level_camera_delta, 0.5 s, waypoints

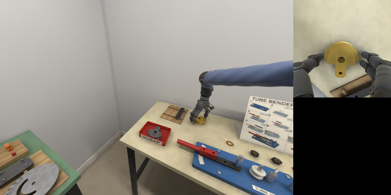R 429 556 726, 0 100 0, -92 0 -39, 112, tips 0 -68 176, 15 66 178, -15 66 178. Base. Camera 585, 0 45 90, 100 0 0

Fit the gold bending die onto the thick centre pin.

R500503501500500500490t500508500i500492500m500492500 B500500500
